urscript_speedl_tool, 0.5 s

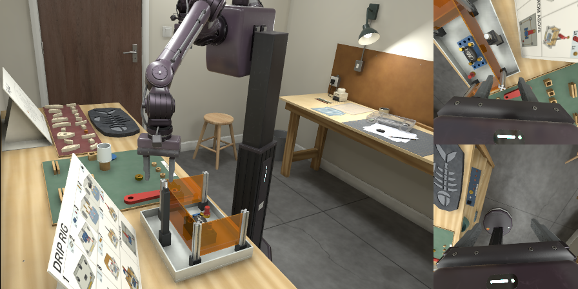R -162 262 1953, 0 100 0, 58 0 82, 110. L -126 477 870, 1 100 0, -100 1 2, 55. Base. Camera 655, 3 39 92, 100 -8 0

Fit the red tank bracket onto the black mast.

speedl(in_tool([0.000, 0.000, 0.000, 0.00, 0.00, 0.00]), a=5) # right
rq_move(0) # right
speedl(in_tool([-0.092, 0.033, -0.006, -0.01, 0.00, 0.70]), a=5) # left
rq_move(127) # left
set_base([0.000, 0.000, 0.000])
